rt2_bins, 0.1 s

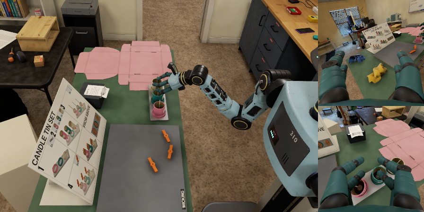R 494 -448 157, 74 -38 -56, -44 -90 2, 28, tips 19 -22 131, 19 22 131, -19 22 131, -19 -22 131. L 381 308 286, 82 -55 -16, -58 -78 -24, 112, tips 19 66 131, 19 -66 131, -19 -66 131, -19 66 131. Base. Camera 557 478 920, -5 -71 -70, -100 3 5

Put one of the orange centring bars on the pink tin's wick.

0 127 138 127 129 129 143 190 128 128 128 128 128 128 128 128 128 128 128 128 128 128 128 128 128 128 0 128 128 128 128 128 128 128 128 128 128 128 128 128 128 128
